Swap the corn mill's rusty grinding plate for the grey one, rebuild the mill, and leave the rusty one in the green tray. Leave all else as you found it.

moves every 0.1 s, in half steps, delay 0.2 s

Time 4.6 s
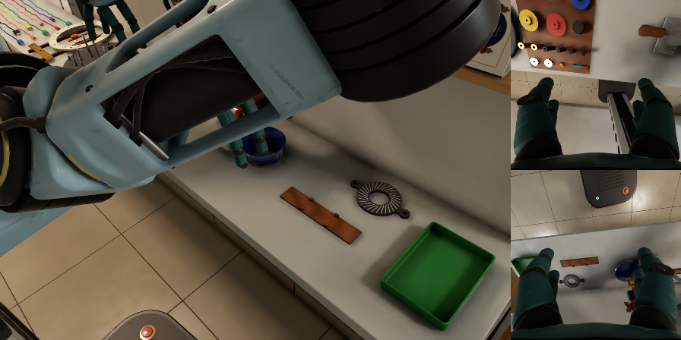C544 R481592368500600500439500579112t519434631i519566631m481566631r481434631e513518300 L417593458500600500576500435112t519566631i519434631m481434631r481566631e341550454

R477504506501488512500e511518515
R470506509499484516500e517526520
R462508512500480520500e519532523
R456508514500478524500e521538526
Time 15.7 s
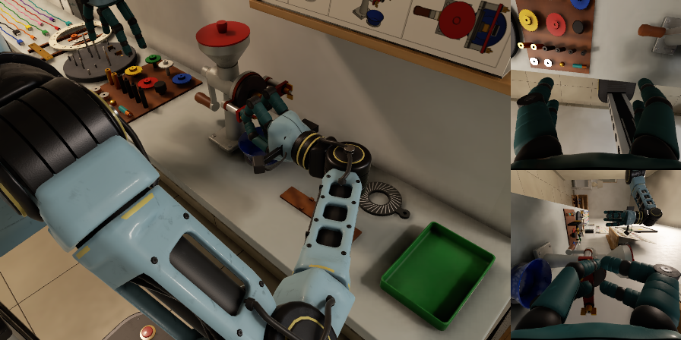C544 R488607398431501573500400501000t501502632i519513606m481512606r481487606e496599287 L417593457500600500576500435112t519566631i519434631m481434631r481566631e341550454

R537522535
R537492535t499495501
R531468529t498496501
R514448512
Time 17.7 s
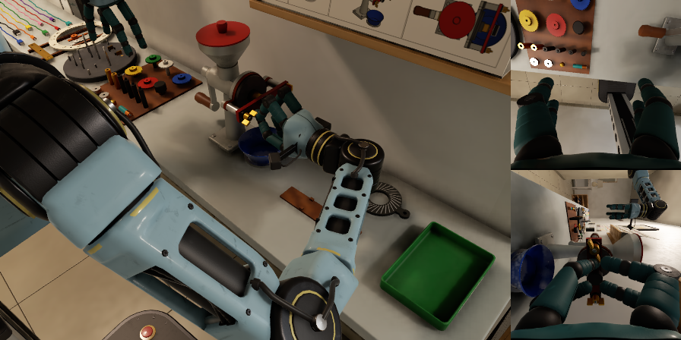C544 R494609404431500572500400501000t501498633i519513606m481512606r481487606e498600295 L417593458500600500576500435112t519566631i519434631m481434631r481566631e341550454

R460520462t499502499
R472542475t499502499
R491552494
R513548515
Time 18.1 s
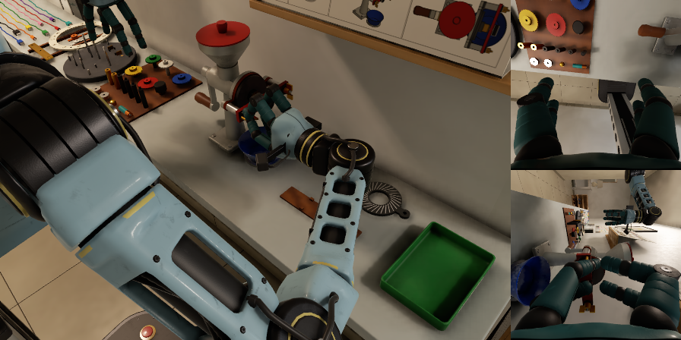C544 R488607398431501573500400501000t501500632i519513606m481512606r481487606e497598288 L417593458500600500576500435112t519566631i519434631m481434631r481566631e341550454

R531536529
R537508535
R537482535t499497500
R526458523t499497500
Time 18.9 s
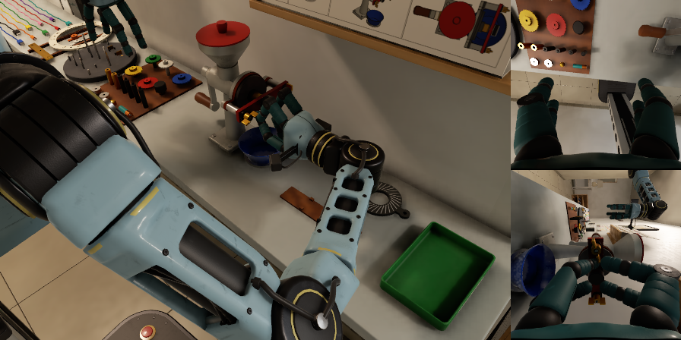C544 R494610404431500572500400501000t501497633i519513606m481512606r481487606e499600295 L417593458500600500576500435112t519566631i519434631m481434631r481566631e341550454

R461510464t499503499
R475518476t500502499
hold
R498504497t500501500
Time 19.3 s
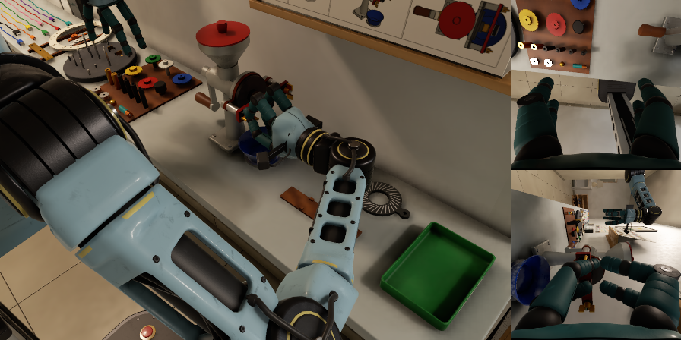C544 R489606399431501573500400501000t501498633i519513606m481512606r481487606e497598288 L417593458500600500576500435112t519566631i519434631m481434631r481566631e341550454

hold
hold
hold
R511494495
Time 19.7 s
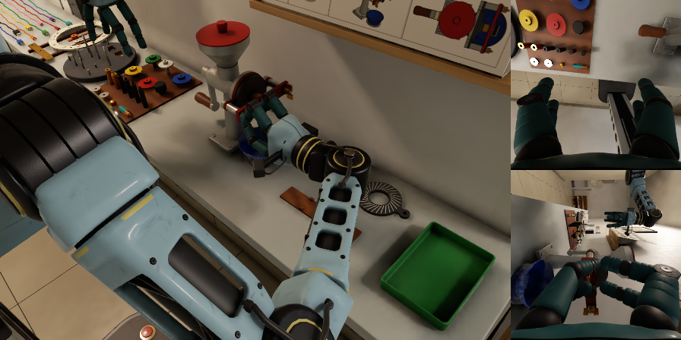C544 R487608398431500573500400501000t501500632i519513606m481512606r481487606e496599287 L417593458500600500576500435112t519566631i519434631m481434631r481566631e341550454

R526488496
R546492509
R559500527
R569510549
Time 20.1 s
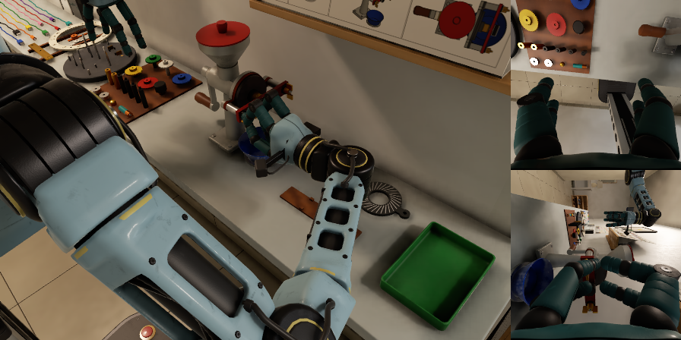C544 R489607397431500572500400500000t501500633i519513606m481512606r481487606e497598287 L417593458500600500576500435112t519566631i519434631m481434631r481566631e341550454

R574516562
R570518566
R559516561
R536512550
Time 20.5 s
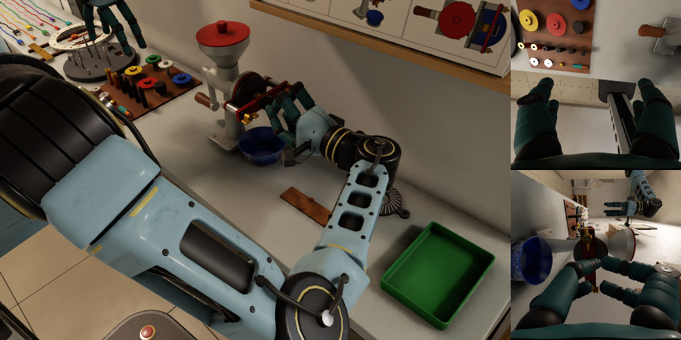C544 R501609404431500572500400500000t501500633i519513606m481512606r481487606e501599299 L417593458500600500576500435112t519566631i519434631m481434631r481566631e341550454

R514508539
R493504532
R483502524
R486500515
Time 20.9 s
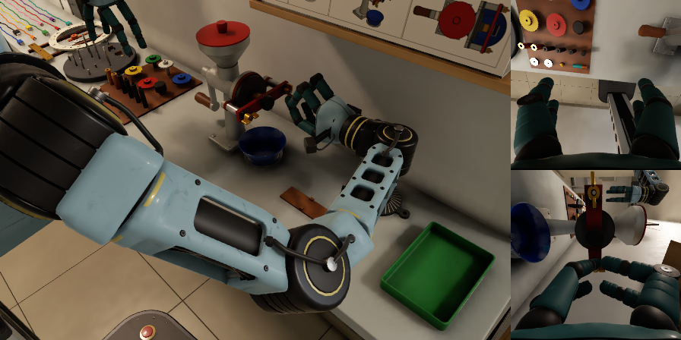C544 R509611413430500572501400500000t501500633i519513606m481512606r481487606e503599313 L417593458500600500576500435112t519566631i519434631m481434631r481566631e341550454

hold
hold
R499498498
hold
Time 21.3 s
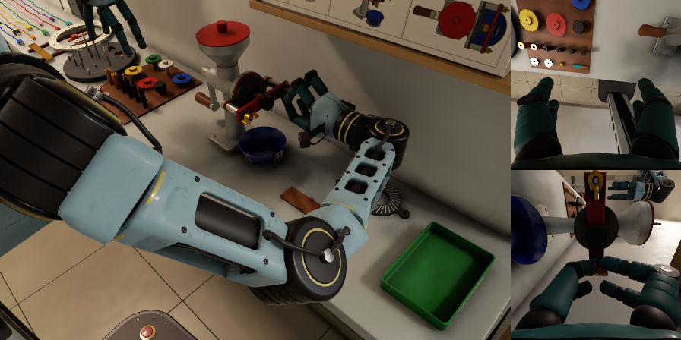C544 R507612418431500572500400500000t501500633i519513606m481512606r481487606e502599315 L417593458500600500576500435112t519566631i519434631m481434631r481566631e341550454

R500500500
R505514504
R513528511
R526526523
R534508530
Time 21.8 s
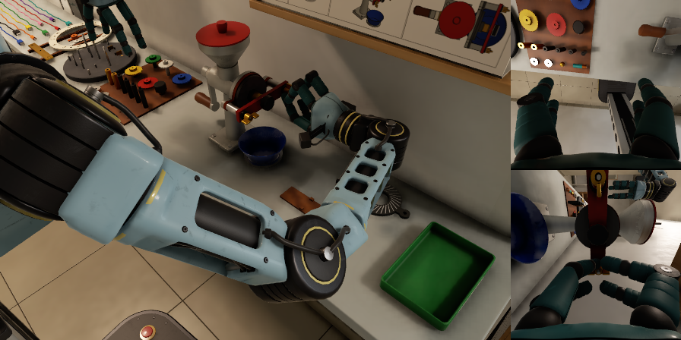C544 R507613418431500572500400500000t501500633i519513606m481512606r481487606e502599315 L417593458500600500576500435112t519566631i519434631m481434631r481566631e341550454

R534482530
R525458524
R506446505t499501499
R488446487
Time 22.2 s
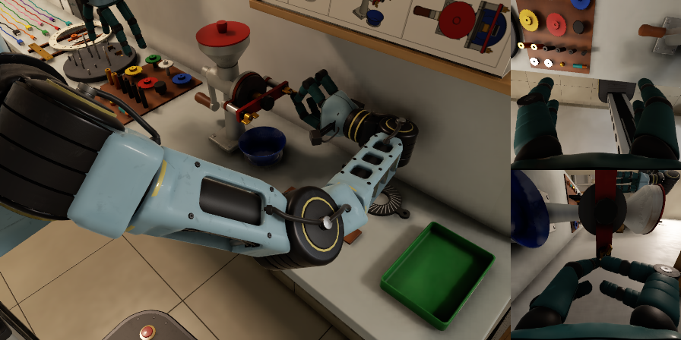C544 R513614423431500572500400500000t502499633i519513606m481512606r481487606e503597325 L417593458500600500576500435112t519566631i519434631m481434631r481566631e341550454

R469464468
R459484460t500504498
R459512460t500504498e483522456
R467536472
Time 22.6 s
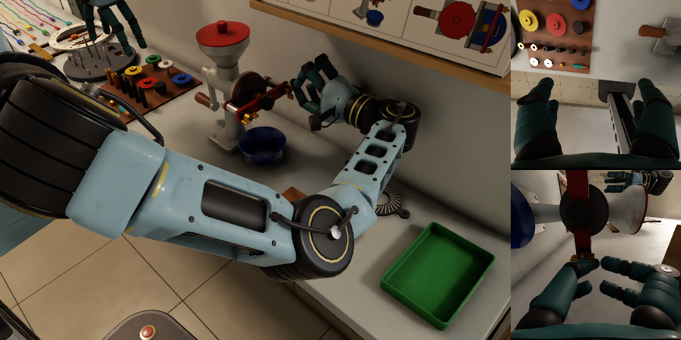C544 R512606422431501573500400501000t501498633i519513606m481512606r481487606e505596320 L417593458500600500576500435112t519566631i519434631m481434631r481566631e341550454

R487552489t499500500
R509554509t499499500
R529542526t499497501
R538518536t499496501
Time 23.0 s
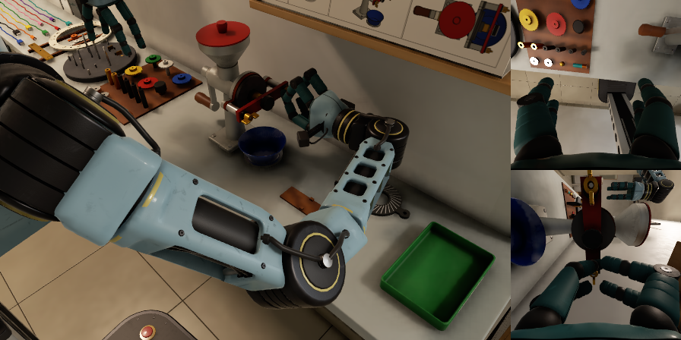C544 R506612417431500572500400500000t502505630i519513606m481512606r481487606e502600314 L416593457500600500576500435112t519566631i519434631m481434631r481566631e341550454

R537488535t499495502
R528464529t499496501
R513448511t499498501
R493444493
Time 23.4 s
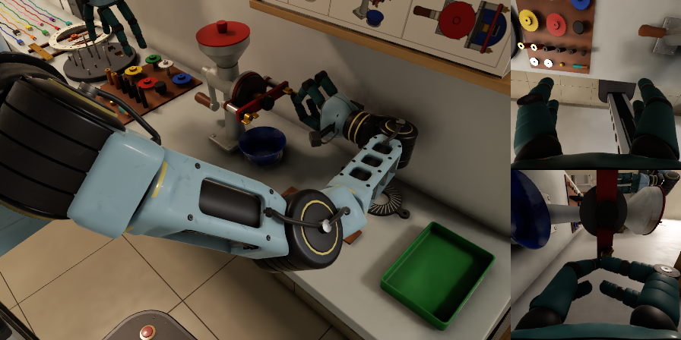C544 R512615422431500572500400500000t502501632i519513606m481512606r481487606e503598324 L417593458500600500576500435112t519566631i519434631m481434631r481566631e341550454

R473458473
R462476461t499503499
R459506460
R464530467t499502499
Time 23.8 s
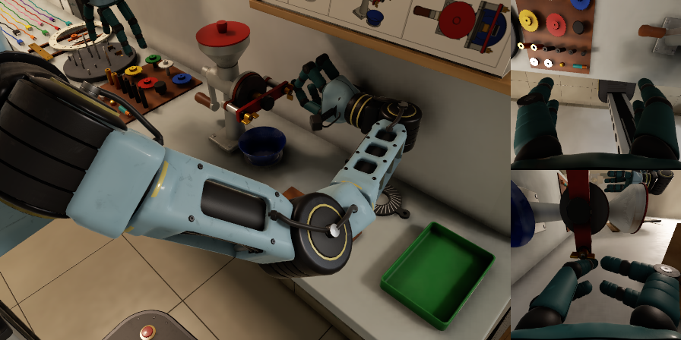C544 R512606422431501573500400501000t501497634i519513606m481512606r481487606e505596321 L417593458500600500576500435112t519566631i519434631m481434631r481566631e341550454

R481550484
R501554502
R522544521t500499500
R536526533
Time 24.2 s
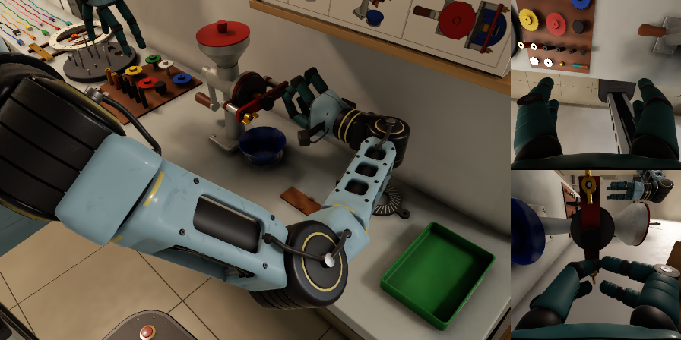C544 R507611417431500573500400500000t501502632i519513606m481512606r481487606e503599313 L416593457500600500576500435112t519566631i519434631m481434631r481566631e341550454

R537496535
R532470531t499497500
R516450516
R499444498
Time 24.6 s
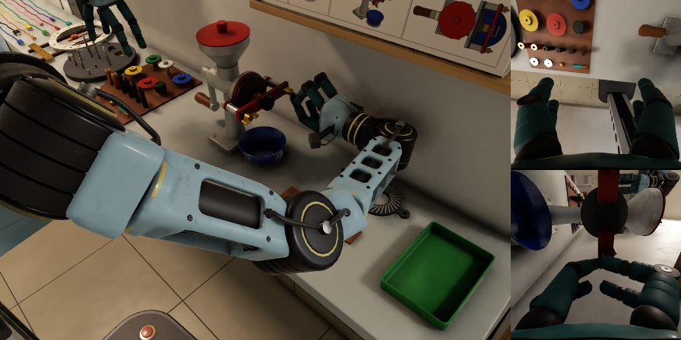C544 R512615421431500572501400500000t502501632i519513606m481512606r481487606e503598323 L417593458500600500576500435112t519566631i519434631m481434631r481566631e341550454

R479452478
R464470464t499502499
R458496459
R460522462t499502499e481524460
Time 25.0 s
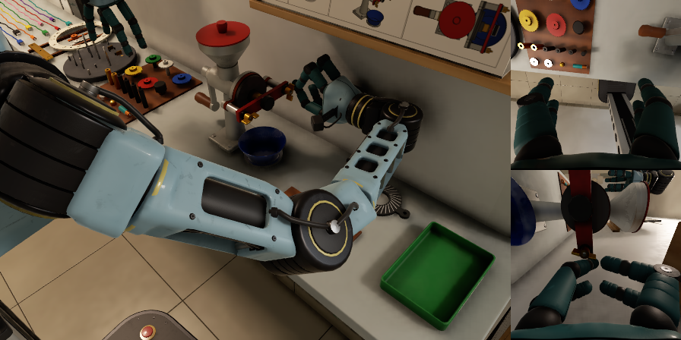C544 R512607422431501573500400501000t501497633i519513606m481512606r481487606e505596322 L417593458500600500576500435112t519566631i519434631m481434631r481566631e341550454

R475544479t499501499
R495554496
R517550517t499499500
R532534531t499499500
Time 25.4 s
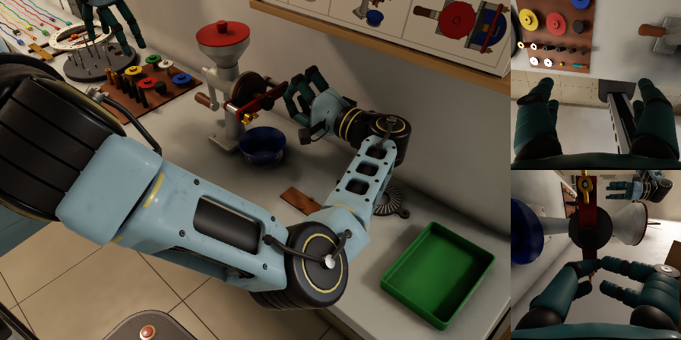C544 R507609416431500573500400500000t501502631i519513606m481512606r481487606e503599313 L417593457500600500576500435112t519566631i519434631m481434631r481566631e341550454

R537504535
R535478531t499498501
R521454519t499498501
R505444504t499499501
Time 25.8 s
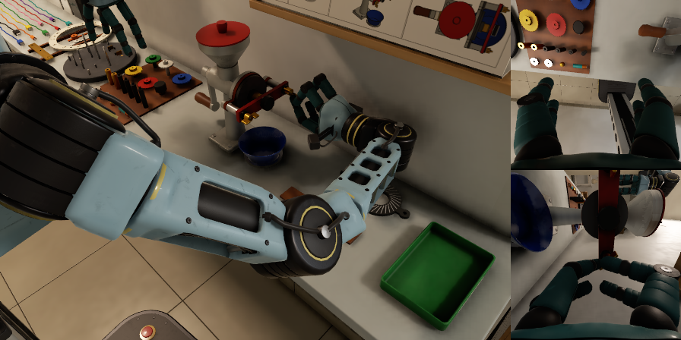C544 R512615421431500572500400500000t502501632i519513606m481512606r481487606e502598323 L417593458500600500576500435112t519566631i519434631m481434631r481566631e341550454

R484448484
R469462468t499502499
R459488460t499502499
R459514460t499502499
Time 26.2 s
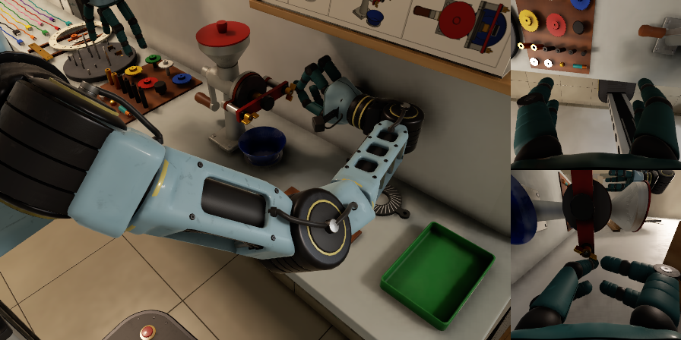C544 R513607422431501573500400501000t501496634i519513606m481512606r481487606e505596322 L417593458500600500576500435112t519566631i519434631m481434631r481566631e341550454

R471540474t499501499
R489554491
R511552512
R529540526t500498500
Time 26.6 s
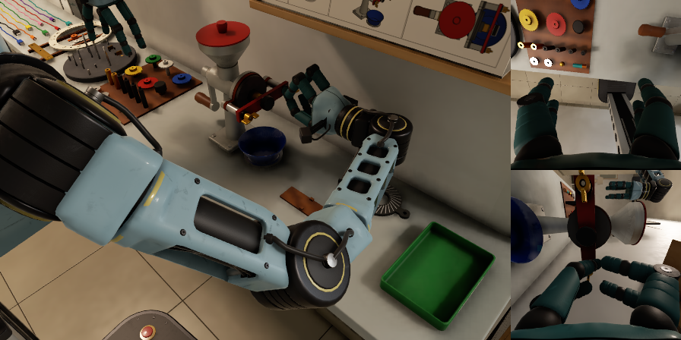C544 R507608416431501573500400501000t501502632i519513606m481512606r481487606e503599313 L417593457500600500576500435112t519566631i519434631m481434631r481566631e341550454

R535510531
R532486531t499496501
R520480520t500499501
R509488509
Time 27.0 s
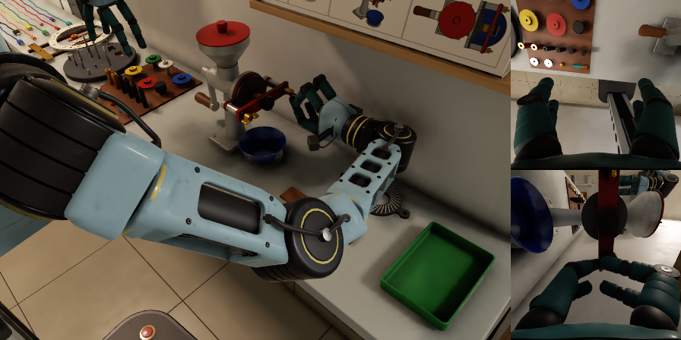C544 R512615421431500572501400500000t501501632i519513606m481512606r481487606e503598321 L417593458500600500576500435112t519566631i519434631m481434631r481566631e341550454

hold
hold
hold
R503504483
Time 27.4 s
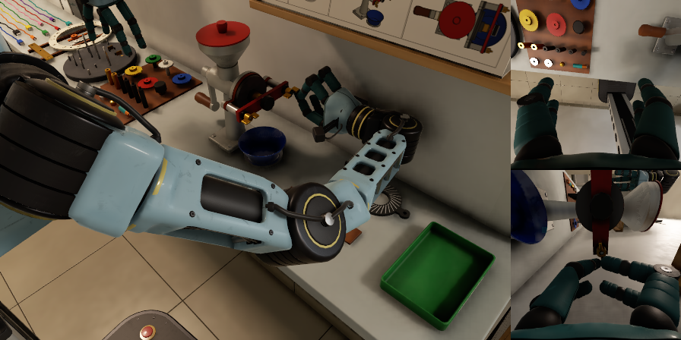C544 R514613423431500572500400500000t501500633i519513606m481512606r481487606e504596325 L417593458500600500576500435112t519566631i519434631m481434631r481566631e341550454

R505512469
R507516458
R507518458
R503510470
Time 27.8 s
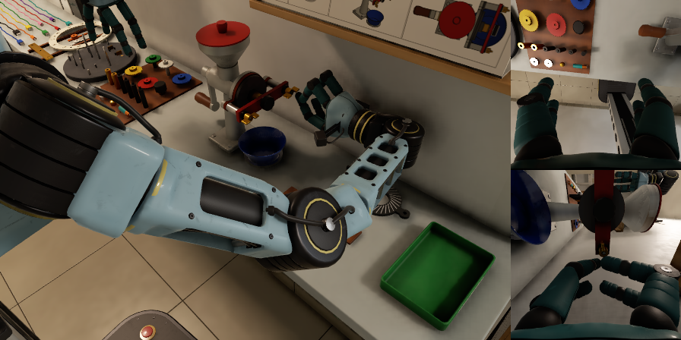C544 R514614421431500572500400501000t501501633i519513606m481512606r481487606e504597323 L417593458500600500576500435112t519566631i519434631m481434631r481566631e341550454

R501506484
hold
hold
hold
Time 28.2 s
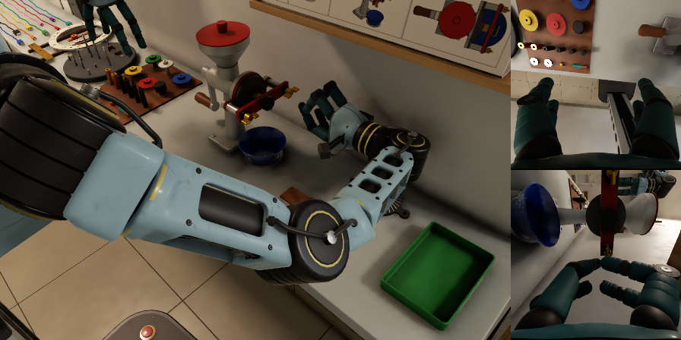C544 R515617415431500573500400500000t501501633i519513606m481512606r481487606e504597320 L417593458500600500576500435112t519566631i519434631m481434631r481566631e341550454

Rt501496501i500501503m500502503r500498503
Rt505485505i500512515m500512515r500488515
Rt509460505i500531525m500532525r500468525
Rt513445500i500544523m500544523r500456523
Rt511455496i500539513m500539513r500461513
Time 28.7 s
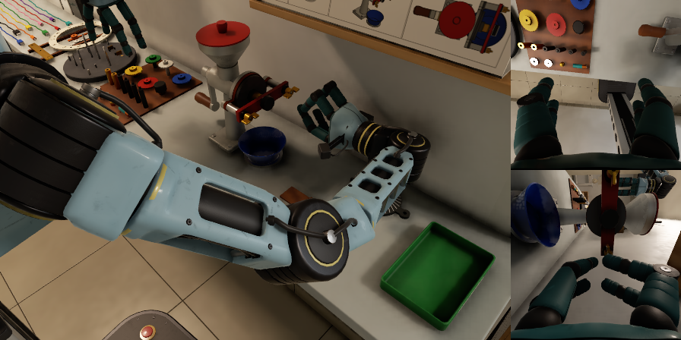C544 R515617415431500572500400500003t503496634i519515610m481515610r481485610e504597320 L417593458500600500576500435112t519566631i519434631m481434631r481566631e341550454

hold
Rt505485495i500512499m500511500r500489500
Ri500507499m500508499r500493499
Ri500505499r500495499
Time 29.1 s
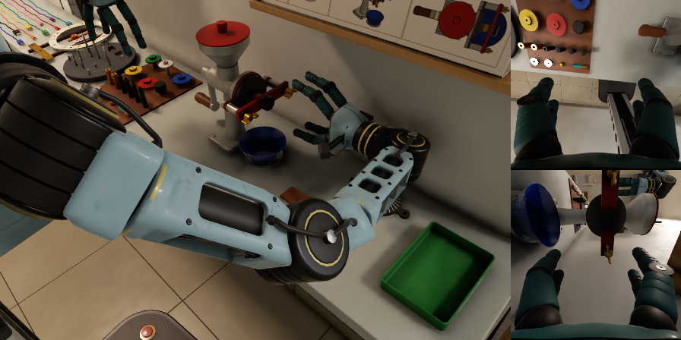C544 R515617415431500572500400500103t516441634i519560632m481560632r481440632e504597320 L417593458500600500576500435112t519566631i519434631m481434631r481566631e341550454

R494494499503500498500t501510499i500490499m500490499r500510499
R490490503507500493500i500489499m500489499r500511499
R485486506510500490500t500510499i500490499m500490499r500510499
R483484510511500487500t500510499i500490499m500490499r500510499
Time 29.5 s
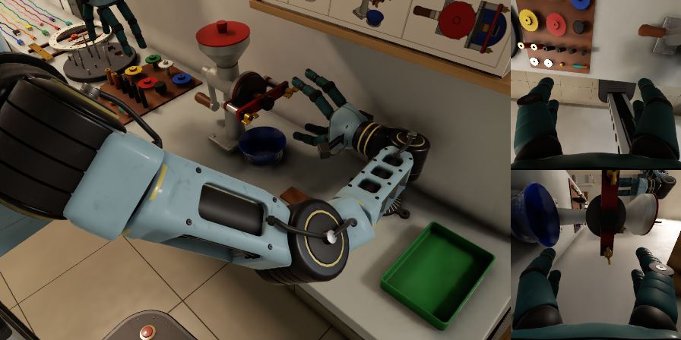C544 R515617415431500572500400500111t519437632i519564632m481564632r481437632e504597320 L417593458500600500576500435112t519566631i519434631m481434631r481566631e341550454

R481482511512500486500t500511500i500489500m500489500r500511500
R483482510512500486500t500512500i500488500m500488500r500512500
R481482508513500488500t500512500i500488500m500488500r500512500
R484484509512500489500t500512500i500488500m500488500r500512500
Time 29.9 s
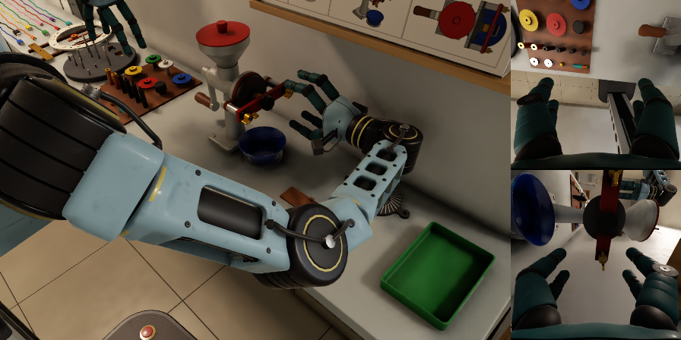C544 R512614418431501572492401493078t519454631i519547631m481547631r481453631e503598319 L417593458500600500576500435112t519566631i519434631m481434631r481566631e341550454

R487488507509500491500t500512500i500488500m500488500r500512500
R492492503t500512500i500488500m500488500r500512500
R496496501503500498500t500512500i500488500m500488500r500512500
Rt500512500i500488500m500488500r500512500
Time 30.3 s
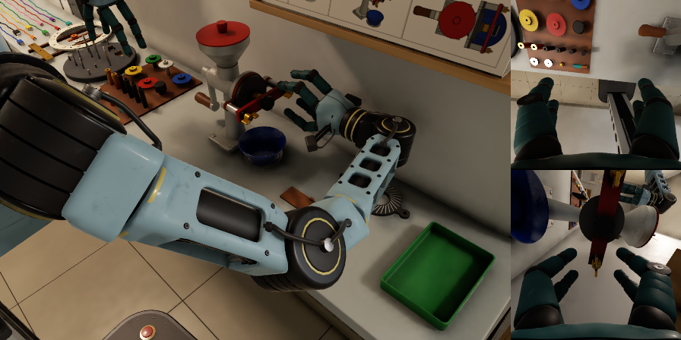C544 R510611419431500572485402486050t519468631i519534631m481534631r481466631e503599318 L417593458500600500576500435112t519566631i519434631m481434631r481566631e341550454

Rt500505500i500495500m500495500r500505500
Rt500505500i500495500m500494500r500505500
Rt500505500i500495500m500494500r500505500
Ri500495500r500505500
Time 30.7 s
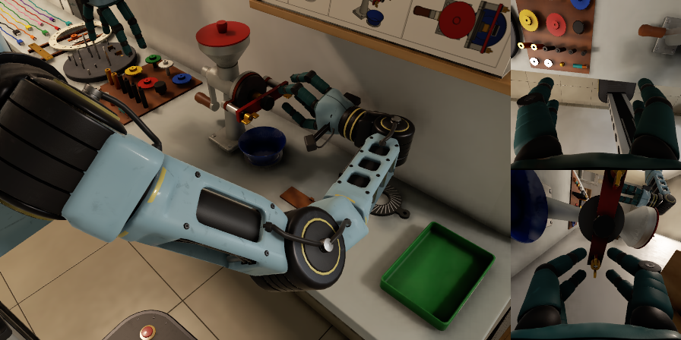C544 R509611419431500572485402486027t519480631i519523631m481523631r481477631e503599318 L417593458500600500576500435112t519566631i519434631m481434631r481566631e341550454

Rt500505500i500495500m500494500r500505500
Rt500505500i500495500m500494500r500505500
Rt500505500i500495500m500494500r500505500
Rt500505500i500495500m500494500r500505500
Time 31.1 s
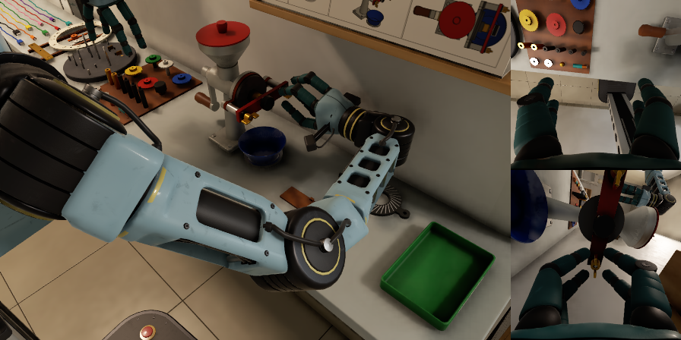C544 R509611419431500572485402485018t519485631i519519631m481518631r481482631e503599318 L417593458500600500576500435112t519566631i519434631m481434631r481566631e341550454

Rt500505500i500495500m500494500r500505500
Rt500505500i500495500m500494500r500505500
Rt500505500i500495500m500494500r500505500
Ri500495500m500495500r500505500
